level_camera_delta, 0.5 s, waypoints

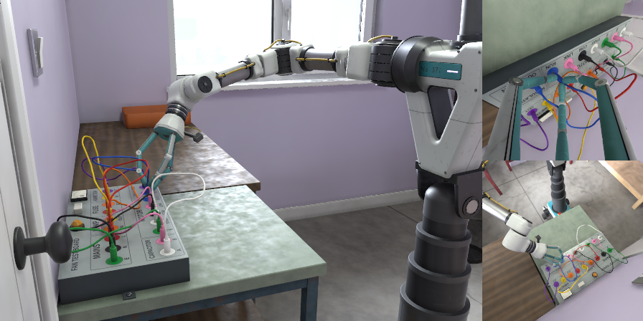R -245 376 1047, -28 74 -61, -34 -67 -66, 10, tips 0 -20 200, 7 2 196, -6 2 196. Base. Camera 474, 0 29 96, 100 1 0

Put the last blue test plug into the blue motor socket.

R505523506500500499502i484496495m515497495 B500500500
